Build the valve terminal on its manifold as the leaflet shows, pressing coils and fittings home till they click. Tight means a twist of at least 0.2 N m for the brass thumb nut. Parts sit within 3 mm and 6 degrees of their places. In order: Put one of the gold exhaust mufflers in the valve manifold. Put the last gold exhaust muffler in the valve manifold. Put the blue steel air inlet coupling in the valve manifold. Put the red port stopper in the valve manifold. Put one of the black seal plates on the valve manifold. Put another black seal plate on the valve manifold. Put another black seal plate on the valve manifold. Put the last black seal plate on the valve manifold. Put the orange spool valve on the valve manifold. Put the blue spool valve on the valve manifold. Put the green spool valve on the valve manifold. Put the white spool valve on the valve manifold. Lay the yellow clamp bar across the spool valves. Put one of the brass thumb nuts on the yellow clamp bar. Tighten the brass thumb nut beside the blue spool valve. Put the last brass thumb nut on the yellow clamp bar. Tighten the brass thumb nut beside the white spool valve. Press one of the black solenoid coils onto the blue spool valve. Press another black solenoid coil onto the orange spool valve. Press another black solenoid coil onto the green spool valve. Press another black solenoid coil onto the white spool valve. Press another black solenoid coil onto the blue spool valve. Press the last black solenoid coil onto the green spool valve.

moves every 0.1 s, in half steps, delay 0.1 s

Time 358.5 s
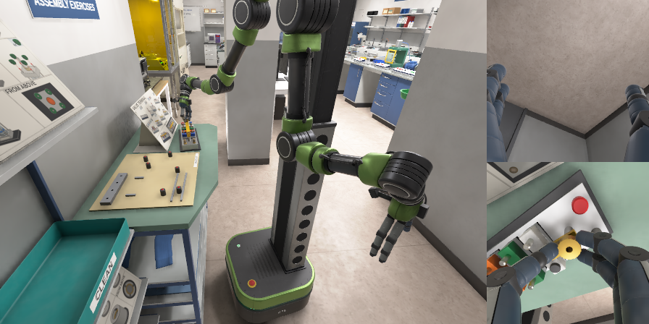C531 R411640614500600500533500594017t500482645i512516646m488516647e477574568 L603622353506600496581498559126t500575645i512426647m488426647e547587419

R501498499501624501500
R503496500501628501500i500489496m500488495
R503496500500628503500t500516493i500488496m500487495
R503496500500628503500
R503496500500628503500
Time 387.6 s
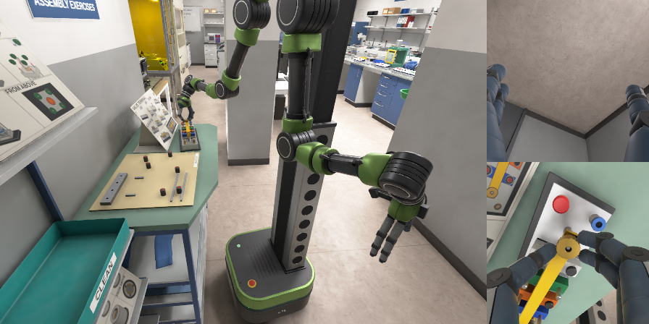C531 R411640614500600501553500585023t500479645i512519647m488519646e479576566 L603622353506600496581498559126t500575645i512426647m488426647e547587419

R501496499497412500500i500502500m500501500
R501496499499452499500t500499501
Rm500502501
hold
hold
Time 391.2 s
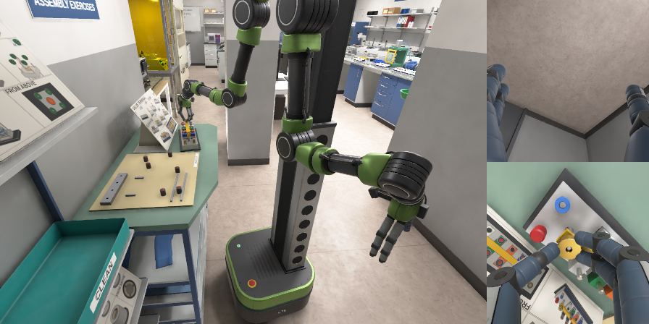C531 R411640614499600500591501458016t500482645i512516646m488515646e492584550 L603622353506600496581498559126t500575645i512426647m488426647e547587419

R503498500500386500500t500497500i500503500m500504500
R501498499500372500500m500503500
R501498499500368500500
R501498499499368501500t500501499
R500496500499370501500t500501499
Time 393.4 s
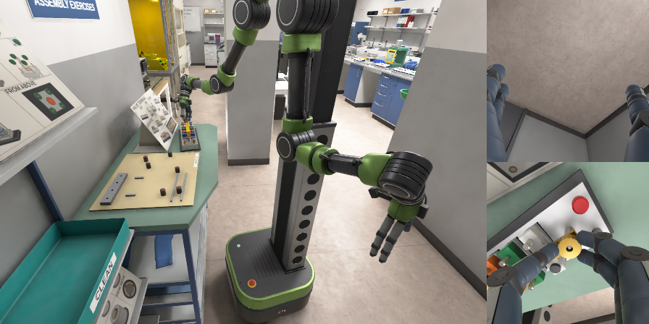C531 R411640614500600500534500594019t500481646i512518646m488516647e477574568 L603622353506600496581498559126t500575645i512426647m488426647e547587419

R501498499500630503500t500516494i500490497m500492497
R503496500499596504500t500521491i500486495m500486495
Rt500519491i500486494
Ri500485494m500487495
hold
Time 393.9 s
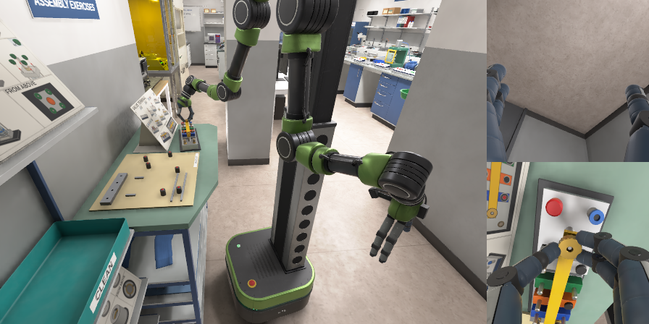C531 R410640614499600500586501551015t500484645i512517646m488515646e485580560 L603622353506600496581498559126t500575645i512426647m488426647e547587419

hold
R503496500500500500500
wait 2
Rt500516494i500487496m500489496
R504496501500520500500t500514495i500489497m500491497
R504496501500558500500t500513496i500490497
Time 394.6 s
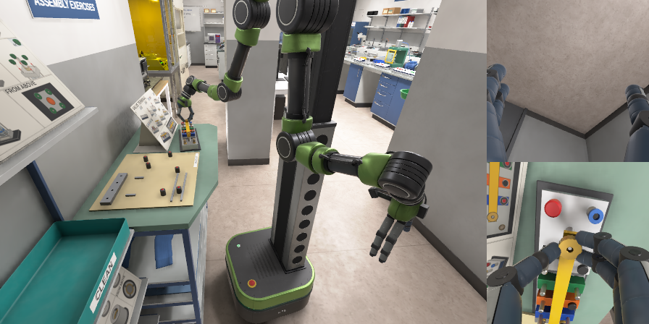C531 R410640614499600500587501550015t500484645i512517646m488515646e485580560 L603622353506600496581498559126t500575645i512426647m488426647e547587419

R504496501500590500500t500513495
R504496501501610501500t500516493i500489495m500490496
R504498501501616501500t500518492i500487495m500489496
R504498501501620501500t500520491i500486494m500488495
R504496501501600501500
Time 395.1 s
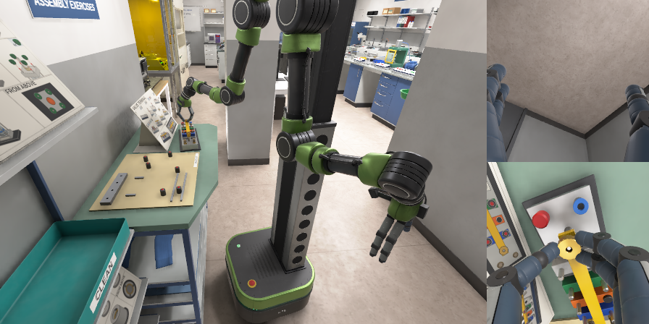C531 R410640614500600500599500485015t500483645i512516646m488514646e491583552 L603622353506600496581498559126t500575645i512426647m488426647e547587419

R503496500503562503500i500487495
hold
hold
hold
hold
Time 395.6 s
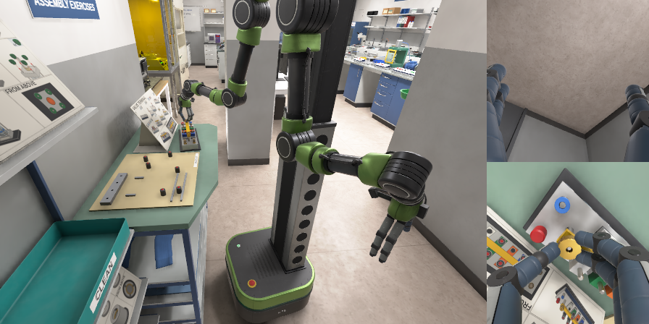C531 R410640615499600501587501451014t500484645i512516646m488514646e492584549 L603622353506600496581498559126t500575645i512426647m488426647e547587419

R504496501500498500500t500515494i500490496m500491496
R506496500500488500500t500505498i500496499m500497499
R504496499500454500500t500499500i500501500m500501500
R504496499499414499500t500498500i500502500m500502500
R504498499500386500500t500498500i500503500m500504500
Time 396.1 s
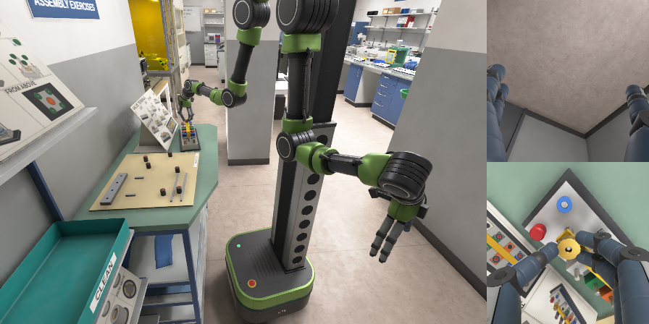C531 R411640614500600500596500471019t500481646i512517646m488516646e491584551 L603622353506600496581498559126t500575645i512426647m488426647e547587419

R501498499500374500500t500498500i500503500m500504500
R501498499499370501500t500499499
R501498499499368501500
R500498500499368501500
R500498500499370501500
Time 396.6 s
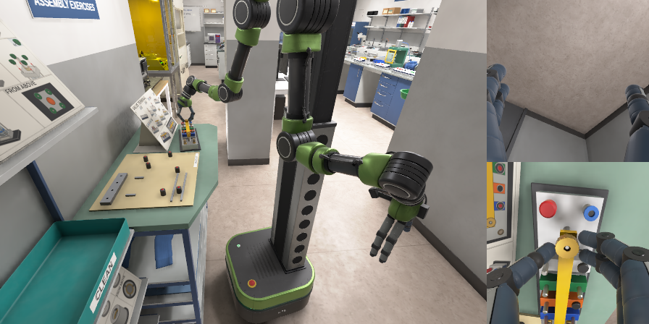C531 R411640614500600501580500560024t500479645i512520646m488519646e484579561 L603622353506600496581498559126t500575645i512426647m488426647e547587419

R501496499497370500500m500501500
R501496499499376499500
R501496499499412499500t500499500i500501500
R501496499499452499500m500501500
hold
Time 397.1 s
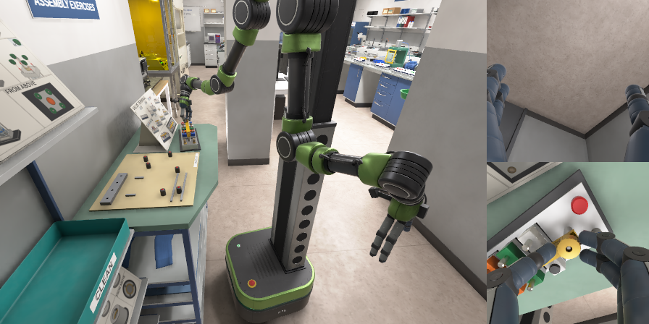C531 R411640614500600500518500598025t500478645i512521646m488520646e474572570 L603622353506600496581498559126t500575645i512426647m488426647e547587419

hold
hold
hold
R501500499500504500500t500504500i500496500m500496500
R501500499500506500500
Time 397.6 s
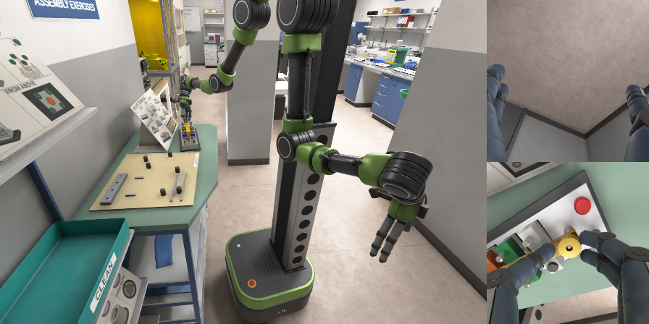C531 R411640614500600500516500599025t500478645i512520646m488520646e474571571 L603622353506600496581498559126t500575645i512426647m488426647e547587419

R501500499500508500500i500496500
R503498500500516500500t500504500i500501500m500496500
R503498500501552501500i500501500m500496500
R501500501501594501500t500499500i500499500m500499500
R500500500500624503500t500506498i500494499m500496499
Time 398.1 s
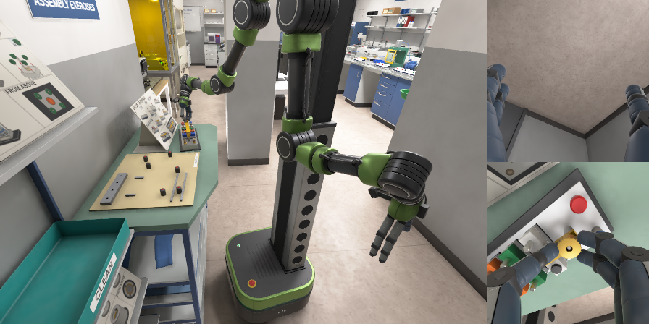C531 R411640614500600500542500591019t500481645i512519647m488516646e477574568 L603622353506600496581498559126t500575645i512426647m488426647e547587419

R500498500500630503500t500514494i500488496m500492496
R501496499499594504500t500517493i500488496m500490496
R501496499499552504500t500517492i500487495m500489495
Rt500517493i500486495m500489496
R503496500500506500500t500515494i500488496m500491497
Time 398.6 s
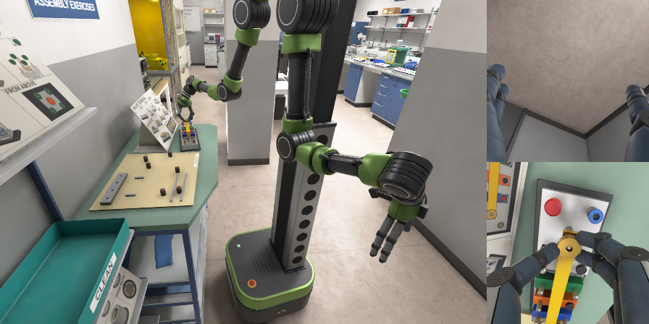C531 R411640614499600500586501551015t500483644i512517646m488515646e485580560 L603622353506600496581498559126t500575645i512426647m488426647e547587419

Rt500511496i500490497m500493498
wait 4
R503494500
hold
hold
R503494500500538500500t500515494i500488495m500491496
R503496500500576500500t500517493i500487495m500490496
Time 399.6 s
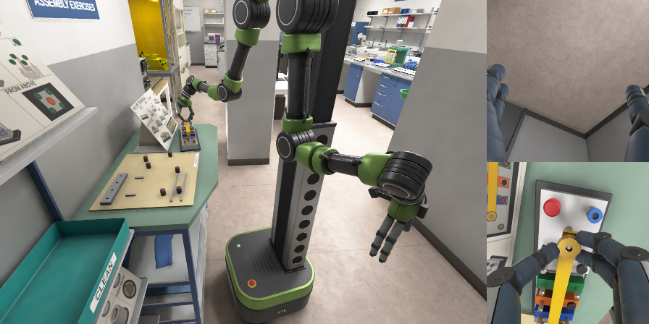C531 R411640614500600500587500549016t500483645i512517646m488515646e486580560 L603622353506600496581498559126t500575645i512426647m488426647e547587419

R503496500501606501500t500517492i500486494m500489495
R504494501500616503500m500489496
R504494501500620503500
R504494501501614504500
R501494501503582503500
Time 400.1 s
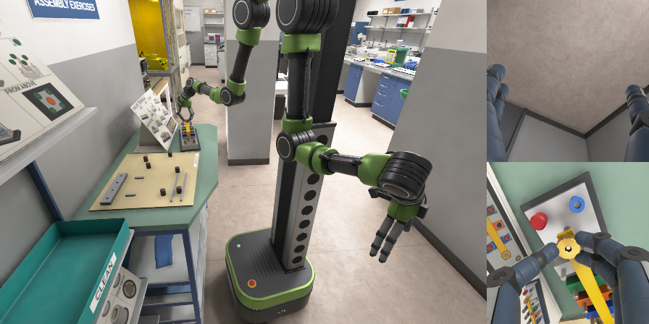C531 R411640614500600499597500476015t500482645i512516646m488514646e491584551 L603622353506600496581498559126t500575645i512426647m488426647e547587419

hold
hold
R504494501
hold
hold
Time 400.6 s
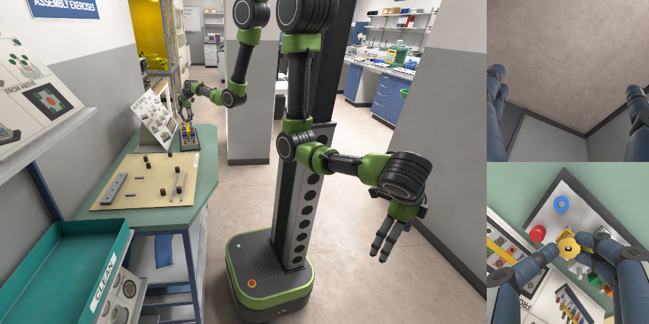C531 R410640614499600500587501451015t500482644i512516646m488514646e492584549 L603622353506600496581498559126t500575645i512426647m488426647e547587419

R504494501500498500500t500509497i500494498m500495498
R504494501500488500500t500499500i500499500m500499500
R506494500500454500500t500498500i500501500m500501500
R506496500501416499500t500498500i500503500m500503500
R503496500501386499500
R501498499500374500500i500502500m500502500
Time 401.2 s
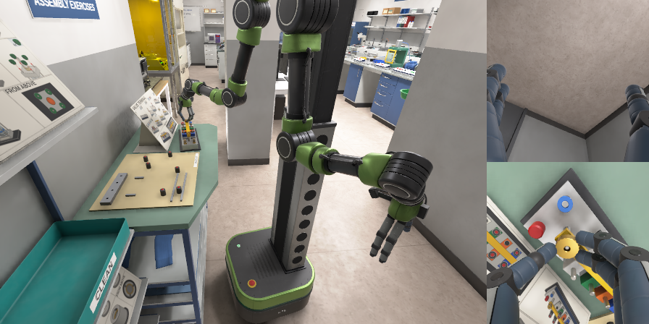C531 R411640614500600500598500479021t500478645i512518646m488516646e491583552 L603622353506600496581498559126t500575645i512426647m488426647e547587419

R500498500499370501500t500501499
R501500499499370501500
R501498499499368501500
R501498499499368501500
R501496499497370500500
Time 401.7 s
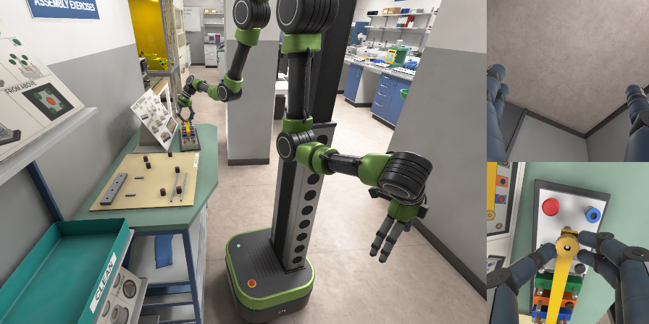C531 R411640614500600501574499567022t500479644i512519646m488517646e482578564 L603622353506600496581498559126t500575645i512426647m488426647e547587419

R501496499497378500500
R501496499497412500500m500501500
Ri500501500m500503500
R501498499499482499500
Rm500502500
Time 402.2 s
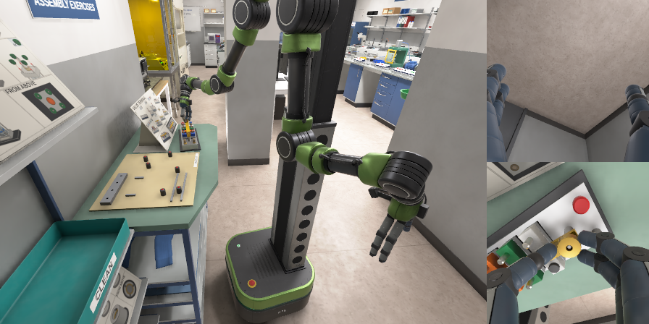C531 R411640614499600499517501598023t500479644i512520646m488519646e474572570 L603622353506600496581498559126t500575645i512426647m488426647e547587419

hold
hold
R501498499500504500500t500502501i500496500m500496500
R501498499500506500500
R501500499500508500500t500502501i500496500
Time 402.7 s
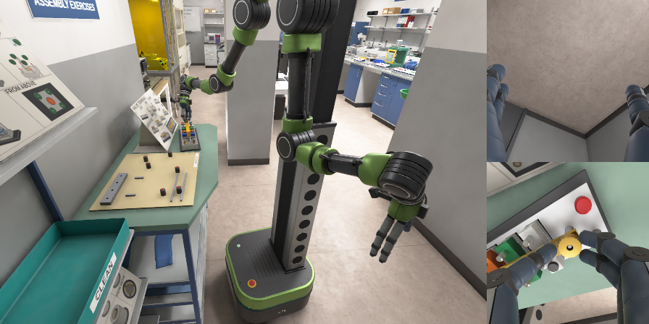C531 R411640614500600499517501599022t500480645i512520646m488518646e474571571 L603622353506600496581498559126t500575645i512426647m488426647e547587419

R501500499500516500500t500504501i500501500m500496501
R500500500500552500500t500504500
R501500501501594501500t500501500i500499500m500501500
R501498501501624501500t500506497i500492498m500495498
R500498500500630503500t500513494i500488496m500490495
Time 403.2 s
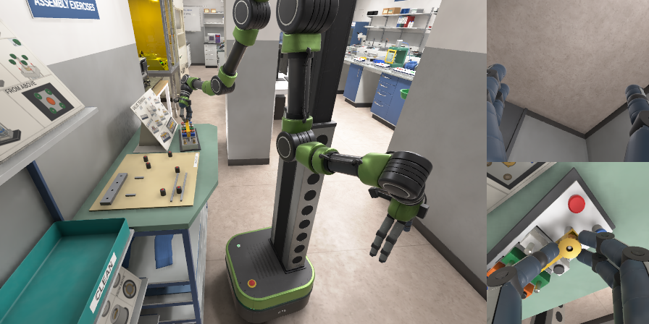C531 R411640614500600500550500587019t500482646i512519647m488517647e480576566 L603622353506600496581498559126t500575645i512426647m488426647e547587419

R500496500500596503500t500520491i500485495m500485494
Rt500518492i500487495m500488495
Ri500487495m500487495
hold
hold
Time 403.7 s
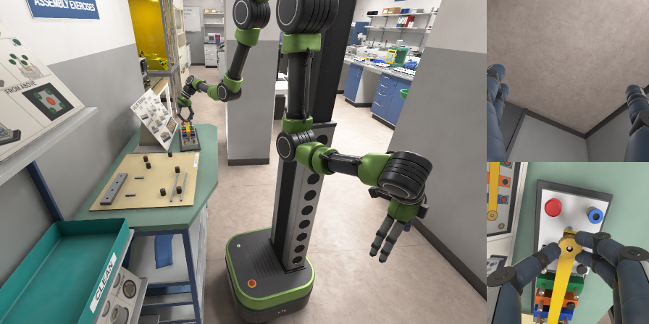C531 R411640614500600500586500551014t500484644i512516646m488514646e485580560 L603622353506600496581498559126t500575645i512426647m488426647e547587419

hold
R503496500500540500500
R504496501499578501500
R504496501499608501500
R504496501500618503500
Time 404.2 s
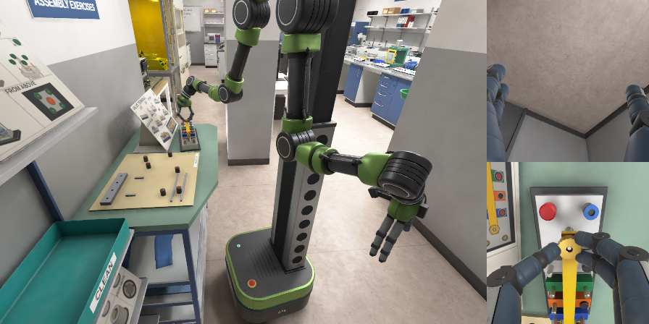C531 R410640614500600500598500519014t500483644i512515646m488515646e488582556 L603622353506600496581498559126t500575645i512426647m488426647e547587419

R504498499501620501500
R504496499501614501500i500490496
R503496497501582501500
R503496494500546503500t500519492i500493497m500484494
hold
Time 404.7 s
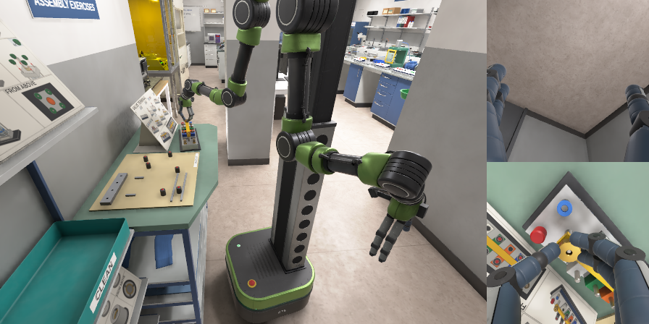C531 R411640615499600500588501453013t500484644i512510645m488517646e492584550 L603622353506600496581498559126t500575645i512426647m488426647e547587419

Ri500497499m500482493
hold
hold
R500496492500498500500t500509497i500498499m500490497
R500498492500490500500t500499500i500500499m500499500
R500498492500454500500t500498500i500501500m500501500
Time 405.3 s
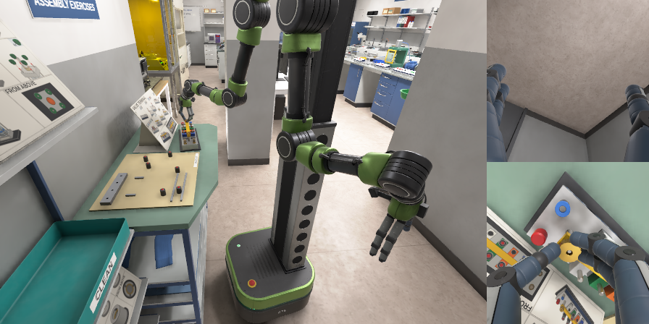C531 R411640615499600500588501453014t500483645i512511645m488518647e492584550 L603622353506600496581498559126t500575645i512426647m488426647e547587419

R500498492501412499500t500498500i500503500m500503500
R500498492500380500500t500498500i500503500m500504500
R499498493500366500500m500503500
R499498496499360501500i500501499
R499498499499364501500t500501499
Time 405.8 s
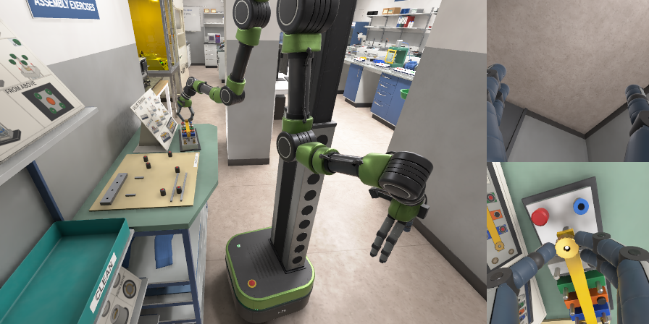C531 R411640614500600501596499529023t500479645i512516646m488521647e488581557 L603622353506600496581498559126t500575645i512426647m488426647e547587419

R500496500497400503500
R500496500497444503500i500497499
Rt500501500
Ri500495499
hold
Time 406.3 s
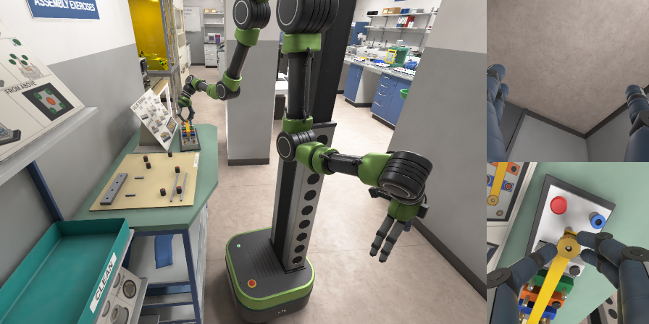C531 R411640614499600500574501567022t500480644i512517645m488521647e483578563 L603622353506600496581498559126t500575645i512426647m488426647e547587419

hold
R501498499500502500500t500502501i500502501m500495500
R501500499500506500500
R500500497501508499500t500498501i500502501m500495500
R501500499501508499500t500499500
R501500499500508500500t500510496i500492497m500493497
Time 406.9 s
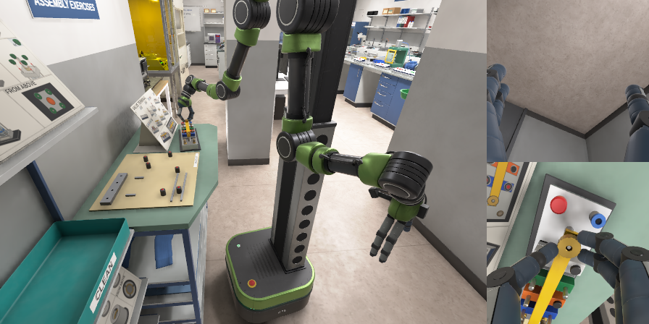C531 R411640614499600500576501565021t500480646i512519647m488517647e483578562 L603622353506600496581498559126t500575645i512426647m488426647e547587419

R501500499500514500500t500518493i500486495m500488495
R500500500500540500500t500523489i500481492m500483492
R501498501500572500500i500481493m500483493
R501498501499594501500t500524488i500479492m500481492
R501496504500598503500t500526486i500477490m500479490
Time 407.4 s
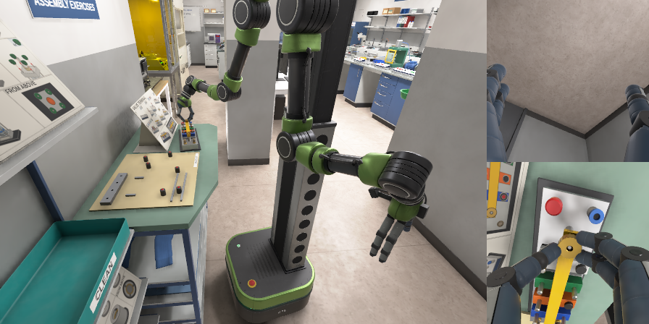C531 R411640613500600500591500542013t500484644i512517646m488512645e487581558 L603622353506600496581498559126t500575645i512426647m488426647e547587419

R500496506500572503500t500528484i500474488m500484492
Ri500473487m500488494
R501496507501518501500t500527485
Ri500473488m500488495
hold
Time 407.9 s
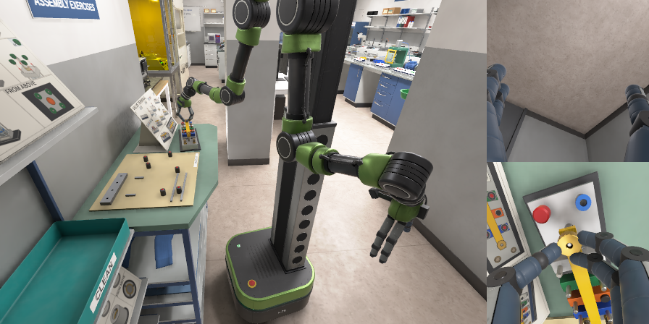C531 R410640613499600499600501506012t500484644i512518646m488509644e490583554 L603622353506600496581498559126t500575645i512426647m488426647e547587419

hold
R504496507501522501500
R504496507501538501500
R504496507501536501500
R504498504
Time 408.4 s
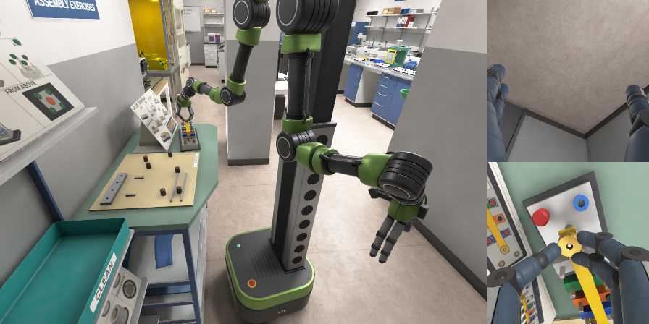C531 R410640614499600500600501494013t500484644i512517646m488511645e491583552 L603622353506600496581498559126t500575645i512426647m488426647e547587419

R504498504500510500500
Rt500526486i500475488m500484493
hold
hold
R504498504500520500500
